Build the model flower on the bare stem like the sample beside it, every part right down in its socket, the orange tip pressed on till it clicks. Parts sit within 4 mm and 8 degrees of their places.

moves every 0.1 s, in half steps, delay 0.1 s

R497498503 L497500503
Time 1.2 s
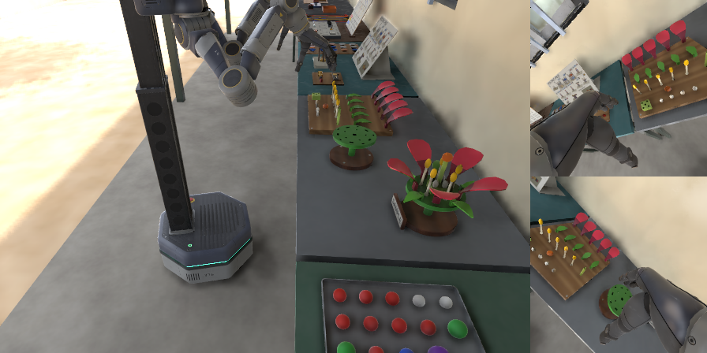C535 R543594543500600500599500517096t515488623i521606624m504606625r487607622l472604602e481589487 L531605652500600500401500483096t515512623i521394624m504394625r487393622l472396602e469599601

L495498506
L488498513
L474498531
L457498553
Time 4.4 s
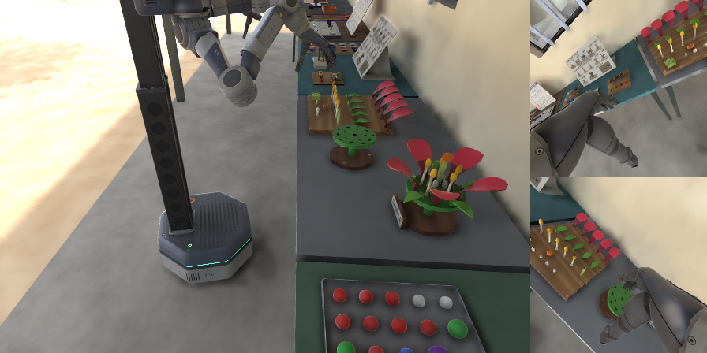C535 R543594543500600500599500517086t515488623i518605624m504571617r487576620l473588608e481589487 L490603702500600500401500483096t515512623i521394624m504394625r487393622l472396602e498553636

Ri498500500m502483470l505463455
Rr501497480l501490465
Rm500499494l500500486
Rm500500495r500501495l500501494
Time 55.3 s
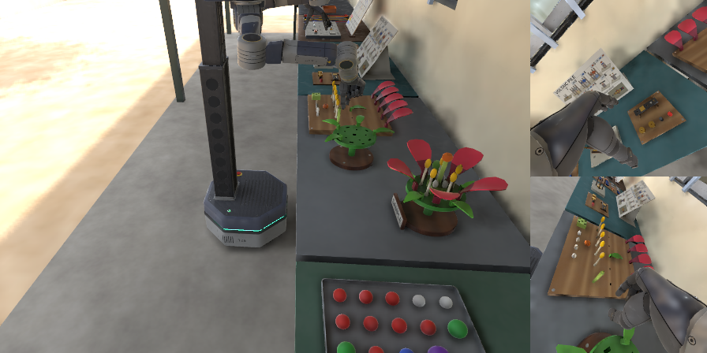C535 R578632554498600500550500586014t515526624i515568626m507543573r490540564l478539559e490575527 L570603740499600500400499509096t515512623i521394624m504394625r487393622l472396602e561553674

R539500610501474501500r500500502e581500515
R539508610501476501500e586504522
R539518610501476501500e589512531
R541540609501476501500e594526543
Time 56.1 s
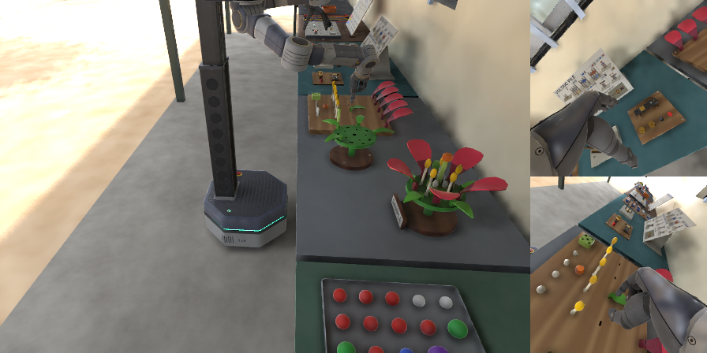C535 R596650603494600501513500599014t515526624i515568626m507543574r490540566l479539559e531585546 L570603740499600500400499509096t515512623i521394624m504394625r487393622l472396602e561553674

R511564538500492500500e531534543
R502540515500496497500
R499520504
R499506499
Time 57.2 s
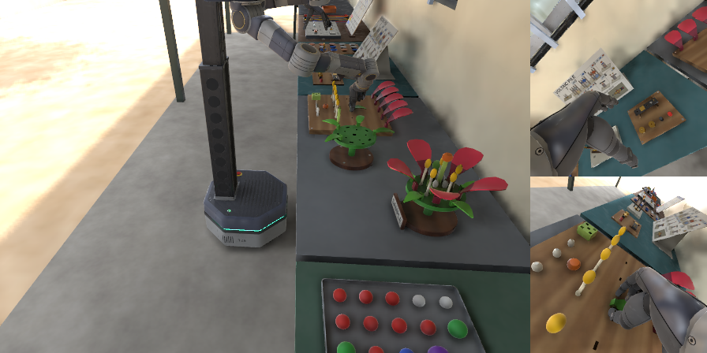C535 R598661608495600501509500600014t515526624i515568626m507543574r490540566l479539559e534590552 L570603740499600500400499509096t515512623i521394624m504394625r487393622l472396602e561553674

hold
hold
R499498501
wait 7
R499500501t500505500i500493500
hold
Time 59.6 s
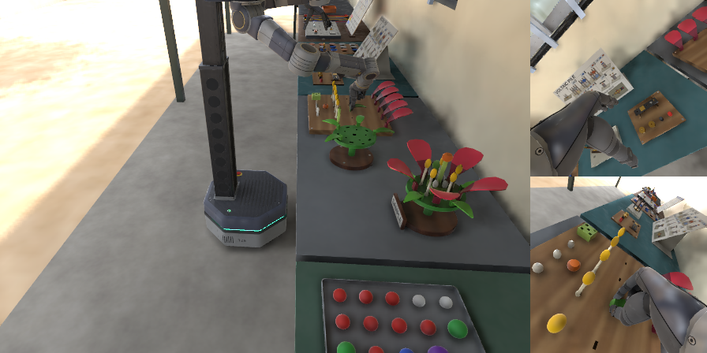C535 R598659608495600501509500600003t515533624i516557626m507543569r490540562l479540556e534589551 L570603740499600500400499509096t515512623i521394624m504394625r487393622l472396602e561553674

R495412479500508500500m500500497r500500497l500500498e490452472
R490408458500514500500e473454461
R487410428500524500500m500500497r500501498l500501498e454456452
R484414403500532500500e433458446
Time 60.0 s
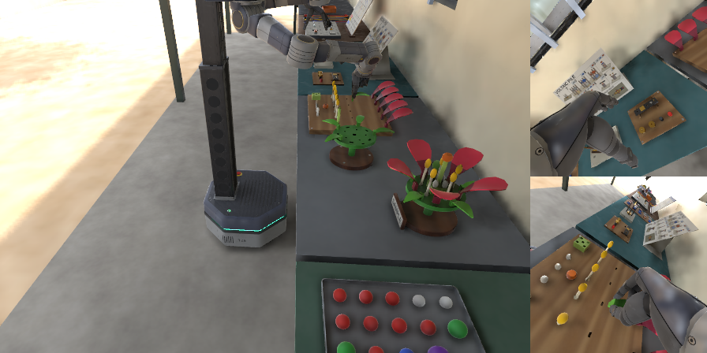C535 R598641603495600501514500599003t515533624i516557626m507544566r490540559l479540553e531580544 L570603740499600500400499509096t515512623i521394624m504394625r487393622l472396602e561553674

R480434389501538499500e425466449
R480458386501538499500m500501498r499501499l500501499e426478459
R483480386499538499500e431486469
R483492386497538500500e437496477
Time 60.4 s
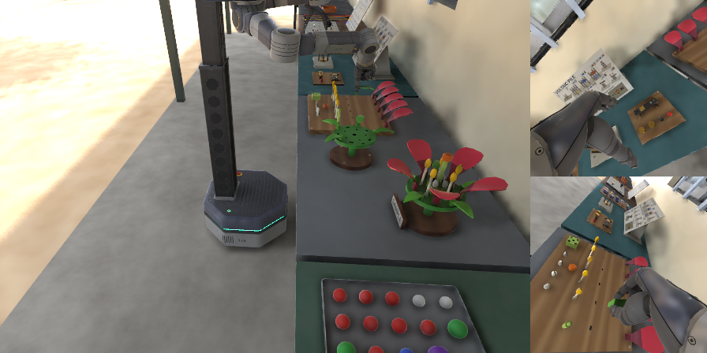C535 R594627580497600503540499592003t515533624i516557626m507544564r490541557l478541552e515573533 L570603740500600500400500509096t515512623i521394624m504394625r487393622l472396602e561553674

R483498386497538500500r500501499l500501499e443500482
R482500387499538499500e446496485
R482500387499540499500e450498489
R482498387499540499500e457500493
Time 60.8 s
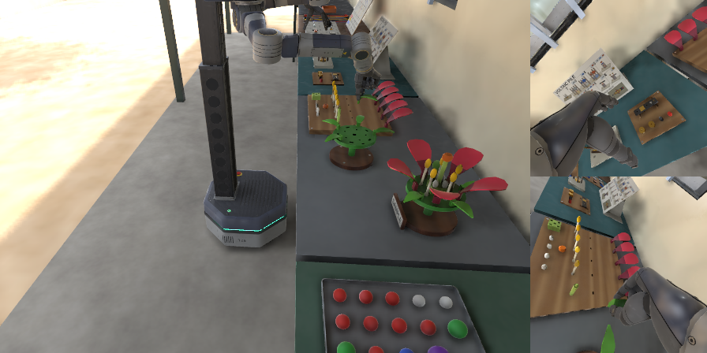C535 R591627551498600502568500573003t515533624i516557626m507545563r490542556l478542551e498572528 L570603740499600500400499509096t515512623i521394624m504394625r487393622l472396602e561553674

R482498387499538499500e463498496
R482500387497538500500e473496497
R482498387497538500500e480496498
R482500387496538499500e489496498
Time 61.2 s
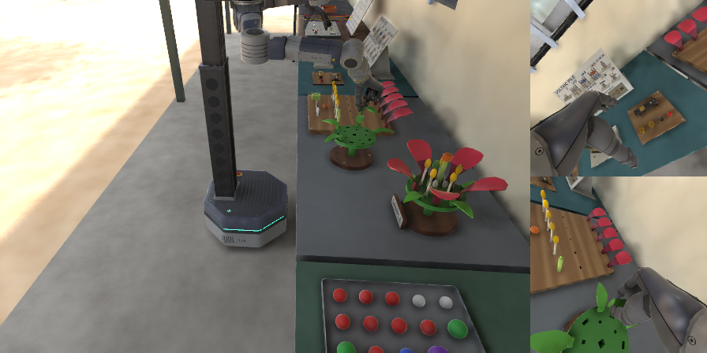C535 R588627529499600502585500553003t515533624i516557626m507545563r490542556l478542551e492571527 L570603740499600500400499509096t515512623i521394624m504394625r487393622l472396602e561553674

R483508394496536499500e499502499
R485520407497532500500e503512503
R489534435499524499500e510518501
R493542463499514499500
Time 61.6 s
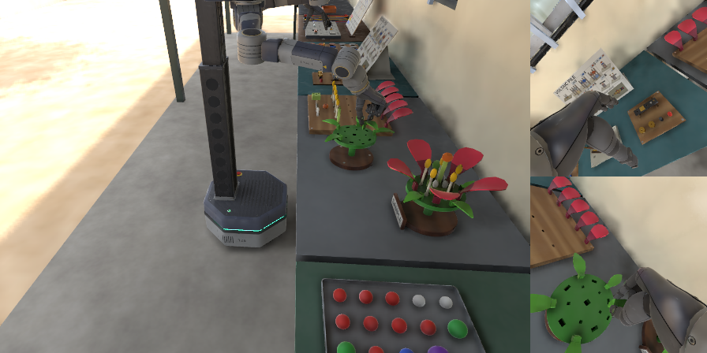C535 R584629506500600501596500529003t515533624i516557626m507545563r490542556l478542551e491572527 L570603740500600500400500509096t515512623i521394624m504394625r487393622l472396602e561553674

R497532486
R499518499
hold
R497500503
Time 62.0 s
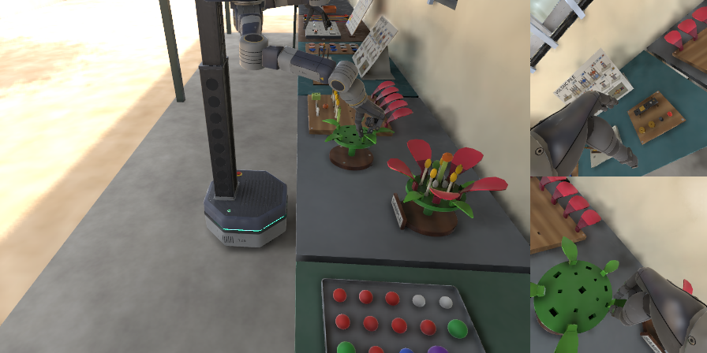C535 R584637500500600501597500523003t515533624i516557626m507545563r490542556l478542551e492576528 L570603740499600500400499509096t515512623i521394624m504394625r487393622l472396602e561553674

hold
hold
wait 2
R499498504
hold
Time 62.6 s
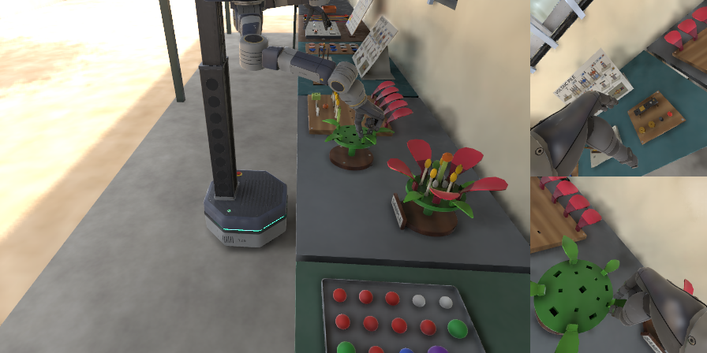C535 R584637500500600500597500523003t515533624i516557626m507545563r490542556l478542551e491576528 L570603740499600500400499509096t515512623i521394624m504394625r487393622l472396602e561553674

R499498504
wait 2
Rt503511497i502489496r500501500
R497496503
hold
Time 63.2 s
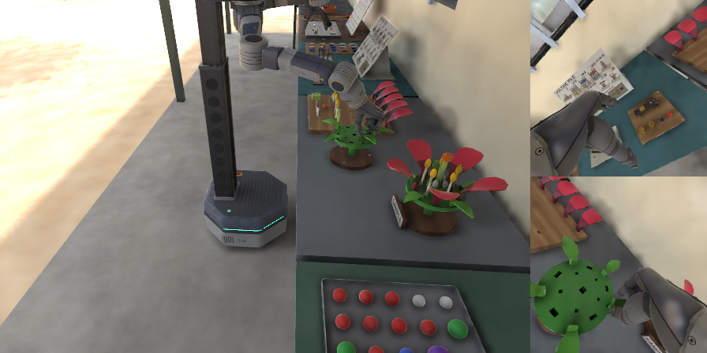C535 R584637501500600500597500523003t515533624i516557626m507545563r490543556l478542551e491576528 L570603740499600500400499509096t515512623i521394624m504394625r487393622l472396602e561553674

hold
hold
Rt501512496
hold
hold
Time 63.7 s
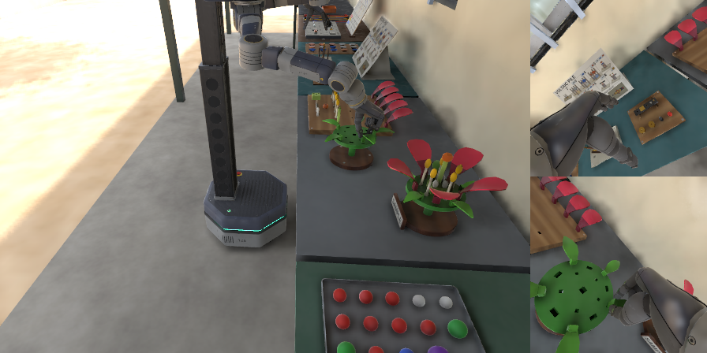C535 R584637501500600500597500523003t516533624i516557626m507545563r490543556l478542551e491576528 L570603740499600500400499509096t515512623i521394624m504394625r487393622l472396602e561553674

R499500501
R499504501
R500506500
R500506500
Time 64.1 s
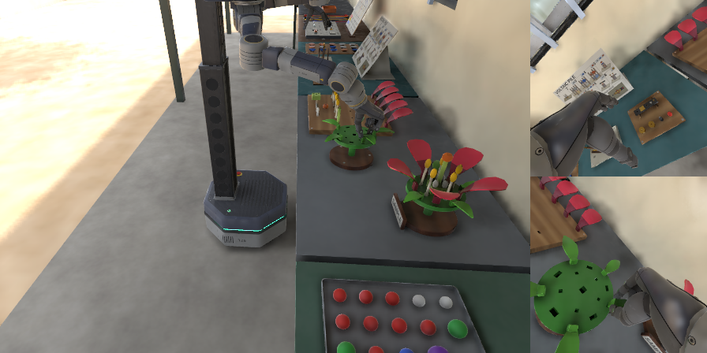C535 R584637501500600500597500523003t516533624i516557626m507545563r490543556l478542551e492577528 L570603740499600500400499509096t515512623i521394624m504394625r487393622l472396602e561553674

R500506503499502501500
R499506504497502503500
hold
hold
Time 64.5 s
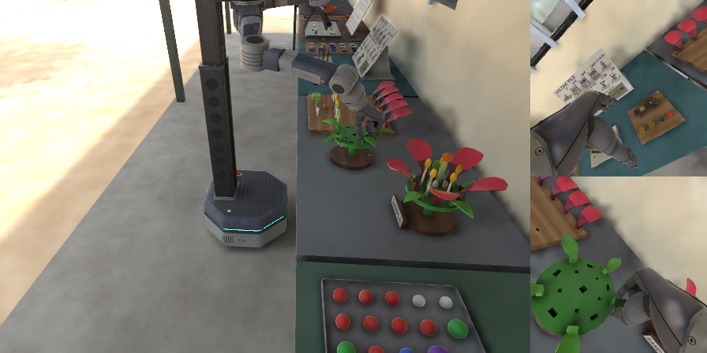C535 R584639501499600499597501522003t516533624i516557626m507545563r490543556l478542551e492577528 L570603740499600500400499509096t515512623i521394624m504394625r487393622l472396602e561553674

hold
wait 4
R499504501500502500500
R497510500503502500500
R497512500
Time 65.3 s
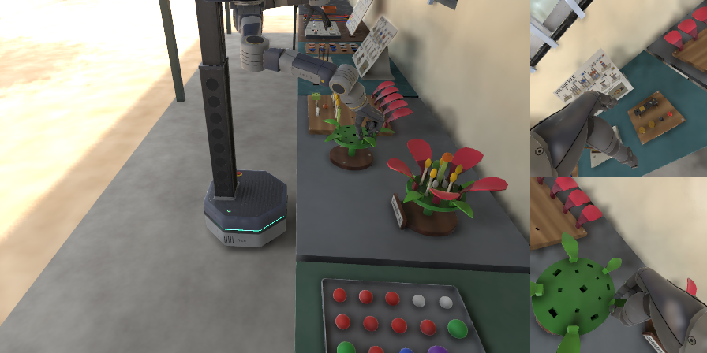C535 R584640500499600499598501522003t516533624i516557626m507545563r490543556l478542551e492577528 L570603740499600500400499509096t515512623i521394624m504394625r487393622l472396602e561553674

R499510501501500499500
R497504503501500499500
R497500503t500511497
hold
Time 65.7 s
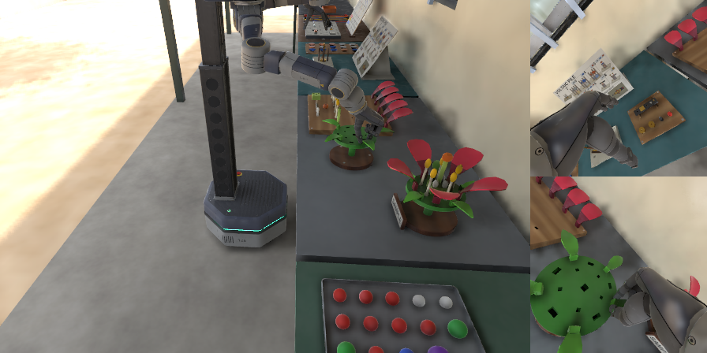C535 R584642500499600501598500521003t516533624i516557626m507545563r490543556l478542551e493579528 L570603740499600500400500509096t515512623i521394624m504394625r487393622l472396602e561553674

hold
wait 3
Rt501506498i501494498
R499498501t500499500i500499500
Rt500498500i500501500
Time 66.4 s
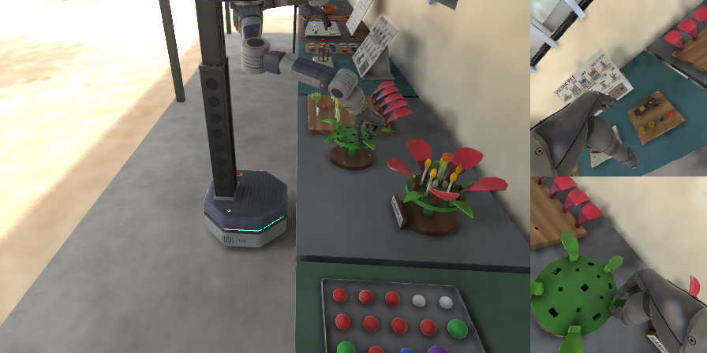C535 R584642500499600501598500521003t515533624i516557626m507545563r490543556l478542551e493579528 L570603740499600500400499509096t515512623i521394624m504394625r487393622l472396602e561553674

R499496501t500498500i500503500
R497488503t500497500i500504500
R497476503t500493500i499510500m500500502r500499502l500499501
R499460507t500495500m500497504r500500504l501498505e496474496
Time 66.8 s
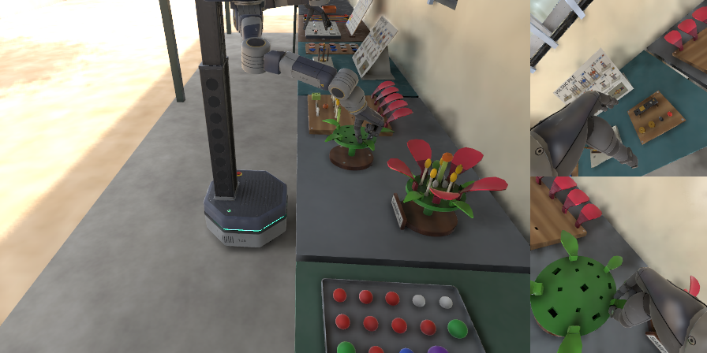C535 R584641500499600501598500521008t515530624i516560626m507545563r490543556l478542551e493579528 L570603740499600500400499509096t515512623i521394624m504394625r487393622l472396602e561553674

R503450514499496499500t500498500m500499507r500499504l500499503
R514460538496488499500m500500506r500497504l501498505
R525478567493478499500m499501505r500497504l500500503
R537490595491468497500m499500505e518492501
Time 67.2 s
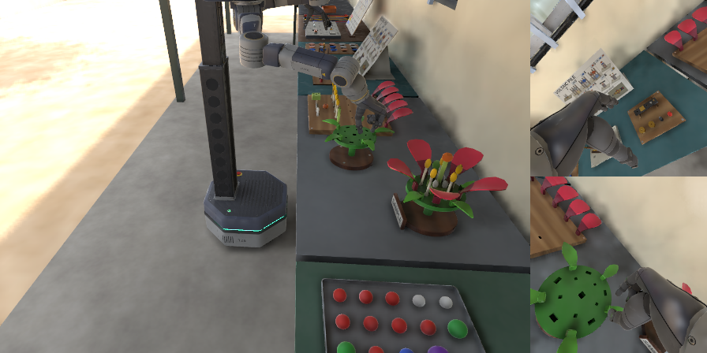C535 R586633504500600500597500525016t515525624i515568626m507543569r490541561l478540555e492574527 L570603740500600500400500509096t515512623i521394624m504394625r487393622l472396602e561553674

R545496613490462496500i500499499m500500502r500500502l500500502e524494503
R548498621488460495500m500500502r500500502e536502506
R547498623490458493500i500499500e543500507
R547498623491458492500e548500510
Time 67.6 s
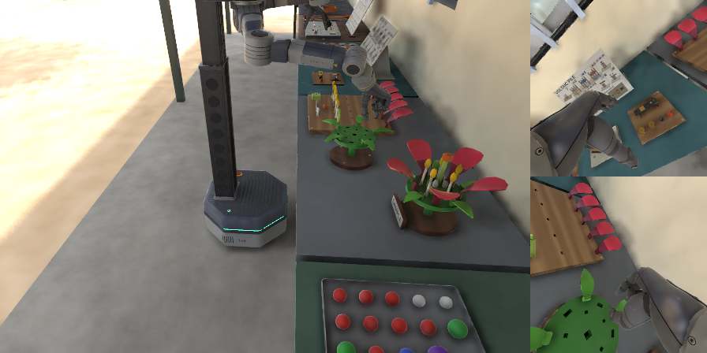C535 R597632530504600492585501553015t515526624i515568625m506543573r490539565l478540558e499573528 L570603740499600500400499509096t515512623i521394624m504394625r487393622l472396602e561553674

R547498623491458492500r500501501l501499501e557506515
R548498621491458489500e562510519
R547500620491460489500e563510523
R545498621493460490500e570512530
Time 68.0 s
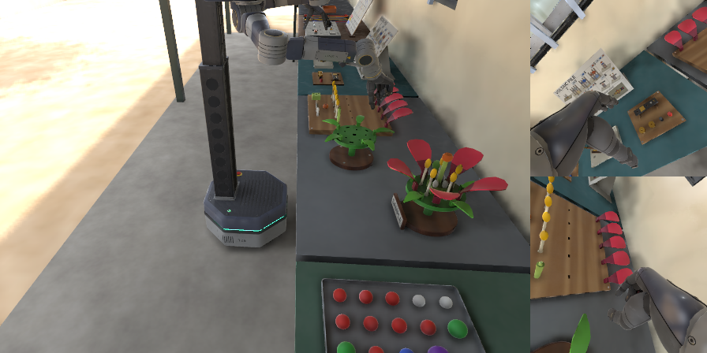C535 R606632553513598488566500575015t515526624i515568626m506543574r490540566l479539559e508573531 L570603740500600500400500509096t515512623i521394624m504394625r487393622l472396602e561553674

R547498620494458489500e575514537
R547508620495458487500e577518544
R547518620495460487500e575520551
R545540616497460489500e573534562
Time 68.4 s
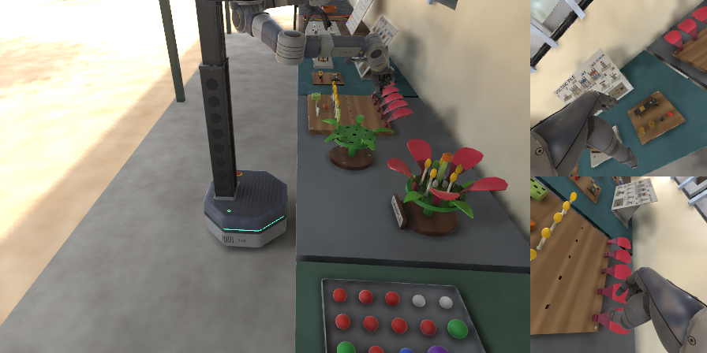C535 R619633582526596490536500593015t515526624i515568626m506543574r490540566l479539560e528577541 L570603740499600500400499509096t515512623i521394624m504394625r487393622l472396602e561553674

R542562607498462487500e571546571
R533580585498470490500
R522584559498480493500
R510578531500490494500
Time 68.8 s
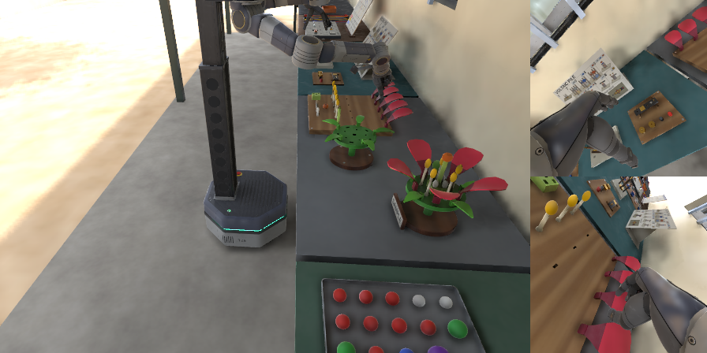C535 R627645602534594495514500599015t515526624i515568626m506543574r490540566l479539560e538585553 L570603740499600500400499509096t515512623i521394624m504394625r487393622l472396602e561553674

R500564511
R497542500
R497520500500500500500
R499506499
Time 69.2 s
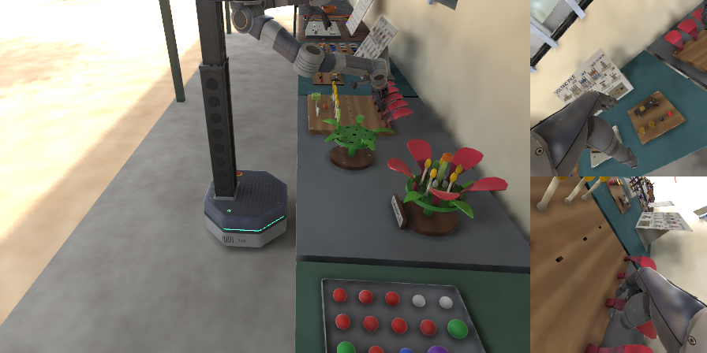C535 R629660606536593497509500600015t515526624i515568626m506543574r490540566l479539560e539594560 L570603740499600500400499509096t515512623i521394624m504394625r487393622l472396602e561553674

R497500500e506494503
hold
hold
hold
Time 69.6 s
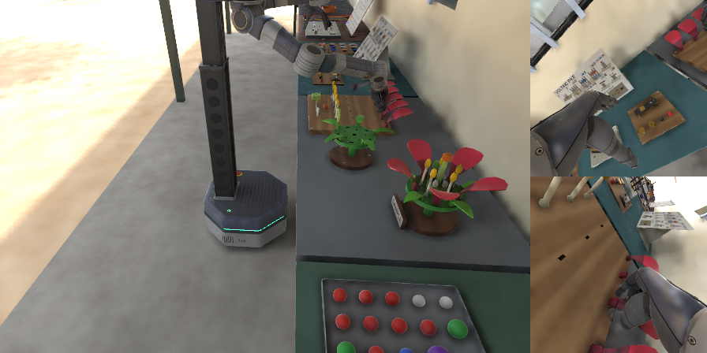C535 R629661606536593496509500600015t515526624i515568626m506543574r490540566l479539560e540593560 L570603740499600500400499509096t515512623i521394624m504394625r487393622l472396602e561553674

hold
hold
hold
hold
R497498500
hold
hold
hold
R497498500
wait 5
R499500501t500505500i500494500
hold
Ri500494500
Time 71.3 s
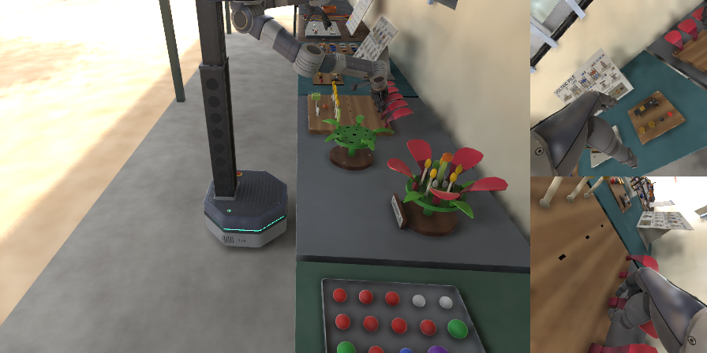C535 R629661606536593496509500600013t515527624i515567626m506543574r490540566l479539560e540593560 L570603740499600500400499509096t515512623i521394624m504394625r487393622l472396602e561553674

Rt500504500i501494500
Rt500504500i501494500
Rt500501500i500497499
Rt500505498i500493497m500500499r500500499l500500499
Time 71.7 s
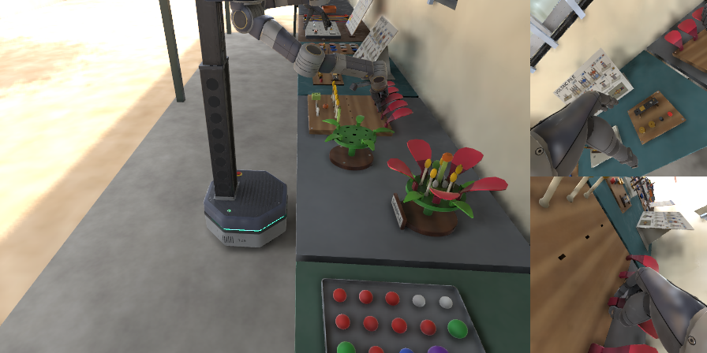C535 R629661606536593497509500600006t515531625i516560627m506543574r490540566l479539560e540593560 L570603740499600500400499509096t515512623i521394624m504394625r487393622l472396602e561553674

R497500500t500509497i501490496m500500497r500500497l500500497
Rt501512496i502489496
R497496500m500500497r500500497l501500497
R497488500m500500497r500500497l501501497
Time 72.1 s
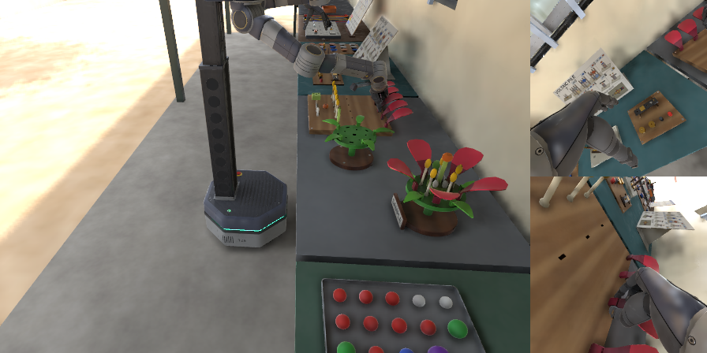C535 R629661606536593497509500600005t515531624i516559625m506543571r490540563l479539557e540593560 L570603740499600500400499509096t515512623i521394624m504394625r487393622l472396602e561553674

R497476500m500500497r500500497
R497452500m500500497r500500497l500500498
R496428496m500500497r500500497l500500498
R488414478500504500500e487456464
